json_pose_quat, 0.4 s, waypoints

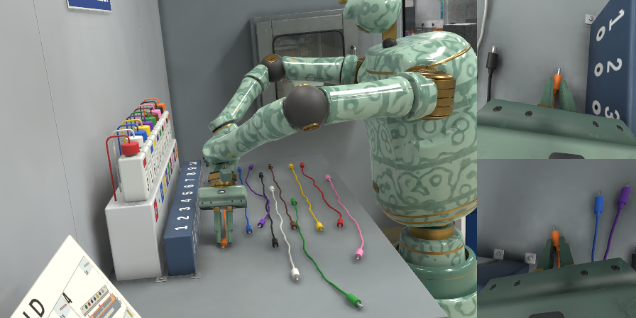R 603 -268 16, 15 -49 -86, -96 -29 0, 12. L 591 264 16, 6 50 -87, 99 -11 0, 12. Base. Camera 552 1420 504, -1 -97 -25, -100 3 -9
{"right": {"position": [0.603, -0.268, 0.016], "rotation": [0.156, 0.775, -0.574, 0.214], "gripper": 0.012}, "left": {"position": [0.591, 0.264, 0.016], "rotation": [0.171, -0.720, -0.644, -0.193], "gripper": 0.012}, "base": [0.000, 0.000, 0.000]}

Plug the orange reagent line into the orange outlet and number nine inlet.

{"right": {"position": [0.575, -0.258, 0.117], "rotation": [0.076, 0.854, -0.459, 0.234], "gripper": 0.000}, "left": {"position": [0.570, 0.217, 0.119], "rotation": [0.121, -0.821, -0.510, -0.224], "gripper": 0.000}}
